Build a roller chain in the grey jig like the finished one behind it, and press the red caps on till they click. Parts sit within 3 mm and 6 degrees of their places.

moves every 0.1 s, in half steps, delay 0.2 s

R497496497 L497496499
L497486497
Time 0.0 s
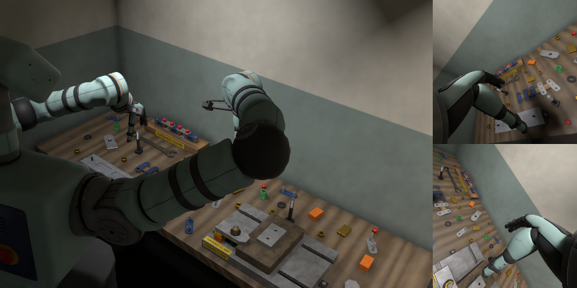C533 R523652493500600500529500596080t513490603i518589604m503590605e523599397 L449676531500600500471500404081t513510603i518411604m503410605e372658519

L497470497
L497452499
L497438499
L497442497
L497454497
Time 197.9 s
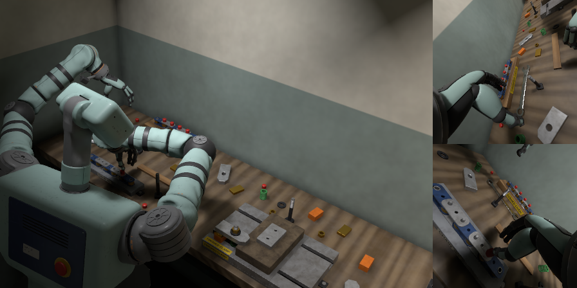C533 R435720549499600500547500589022t513522604i517557605m503557605e496676507 L419694604500600500401500486069t512501604i518419605m503420605e351682557

hold
R507494501e500504500
R520472500t500498501i500502500m500503500e512488497
R554460498e549484487
R593462491502502499500t500498500e581492474
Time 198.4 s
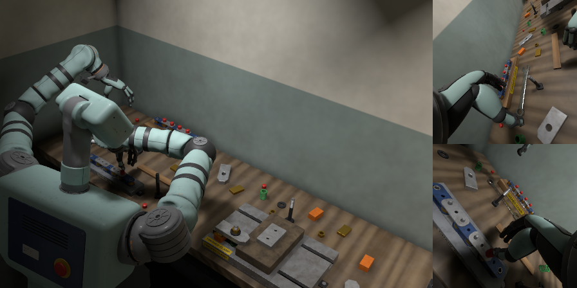C533 R435720549499600499546501589023t513521604i517557605m503557605e496677507 L419694605500600500401500486069t512501604i518419605m503420605e351682557

R614476490e594506464
R620490494e597522456
R622498497499502498500e592532452
R622498497499504498500e585534446
R619498496e578534440
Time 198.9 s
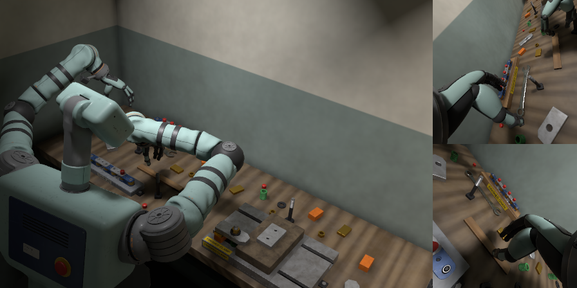C533 R463713548499600500547500588027t513519605i517559605m503560605e523678495 L419694605500600500401500486069t512501604i518419605m503420605e351682557

R618496495500504500500e570532435
R620496494e562530434
R620498494501502497500e555528433
R621500496501502497500e545526435
R619496496500504500500e538522439
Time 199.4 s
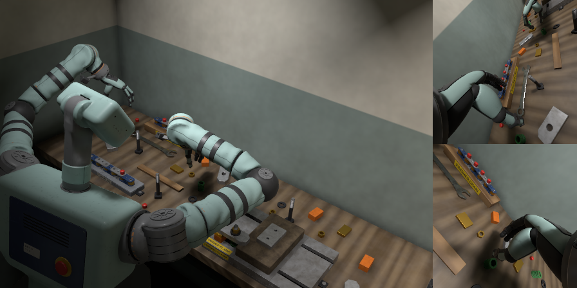C533 R497713548499600500550500587027t513519605i517559605m503560605e542685476 L419694605500600500401500486069t512501604i518419605m503420605e351682557

R619498496
R621498496
R619502496501502497500
R614514494501504497500
R594534495
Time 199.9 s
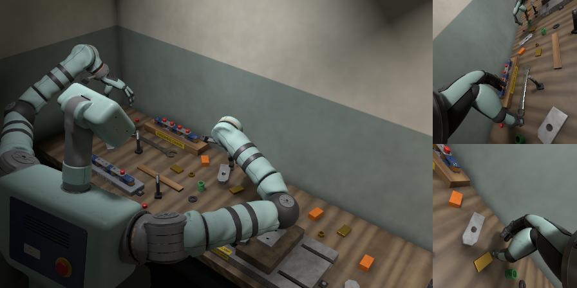C533 R531714547499600500551501586027t513519605i517559605m503560605e551690460 L419694605500600500401500486069t512501604i518419605m503420605e351682557

R569550497
R537550499
R510538498
R499518498
R497504497
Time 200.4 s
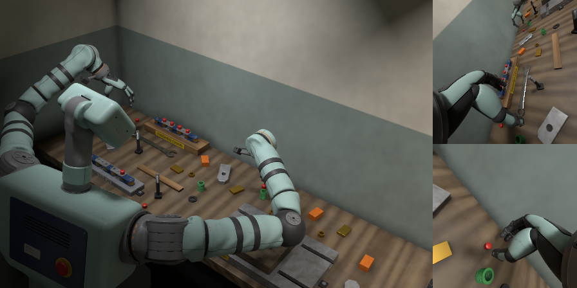C533 R551725546500600500553500585027t513519605i517559605m503560605e553696454 L419694605500600500401500486069t512501604i518419605m503420605e351682557

hold
hold
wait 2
R497496499
R496496500
hold
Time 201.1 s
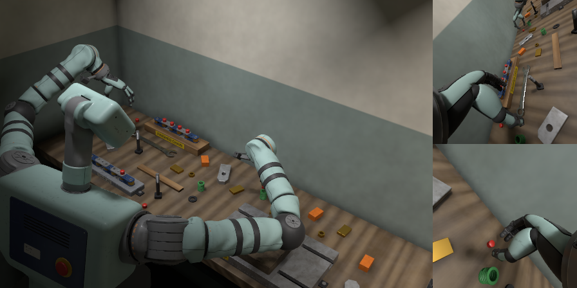C533 R550727546500600500553500585027t513519605i517559605m503560605e552696453 L419694605500600500401500486069t512501604i518419605m503420605e351682557

hold
hold
R496512502
R495526504t500503500i500498500m500497500
R497530503t500505500m500498500
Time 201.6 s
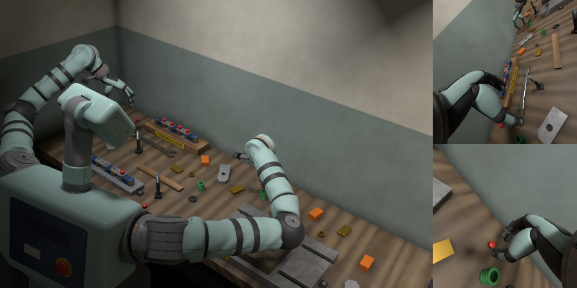C533 R550728547500600500553500585027t513519605i517559605m503560605e552697454 L419694605500600500401500486069t512501604i518419605m503420605e351682557

R498524501t500502500m500498500
R499512498t500504500i500498500m500499500
Rt500499500i500499500
hold
Rt500503500i500498500m500497500
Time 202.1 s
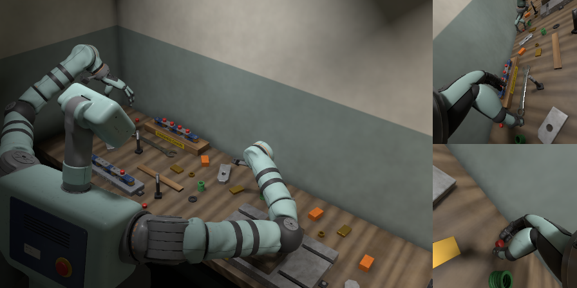C533 R549733547500600500553500585021t513523605i517556605m503557605e552700454 L419694605500600500401500486069t512501604i518419605m503420605e351682557

Rt500505500i500496500m500495500
Ri500496500m500495500
Rt500505500i500496500m500495500
Rt500505500i500495500m500495500
Rt500505500m500495500
Rt500500499i500501500m500494500
